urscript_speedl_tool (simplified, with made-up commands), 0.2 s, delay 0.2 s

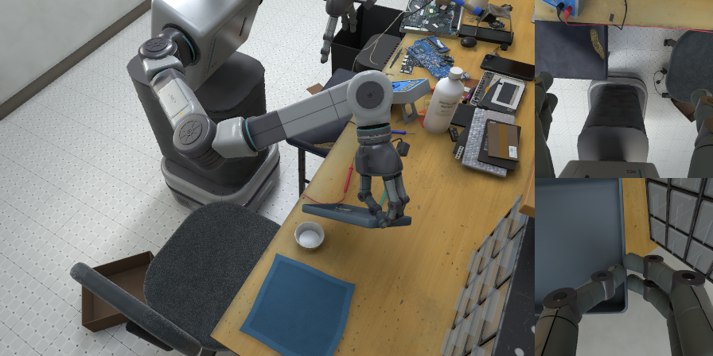R 171 641 376, 12 78 -61, 61 -54 -58, 0, tips 0 -6 144, 12 7 146, -12 7 146. L 135 588 873, 0 100 0, -52 0 -86, 126, tips 0 75 145, 12 -74 147, -12 -74 147. Camera 1609, -6 80 60, 100 8 0

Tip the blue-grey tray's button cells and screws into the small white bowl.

right: speedl(in_tool([-0.034, -0.018, -0.023, -0.42, 0.06, -0.44]), a=5)
right: rq_move(254)
right: set_thumb([0.000, 0.000, 0.000])
right: set_index([0.000, 0.000, 0.000])
right: set_middle([0.000, 0.000, 0.000])
left: speedl(in_tool([0.000, 0.000, 0.000, 0.00, 0.00, 0.00]), a=5)
left: rq_move(0)
left: set_thumb([0.000, 0.000, 0.000])
left: set_index([0.000, 0.000, 0.000])
left: set_middle([0.000, 0.000, 0.000])
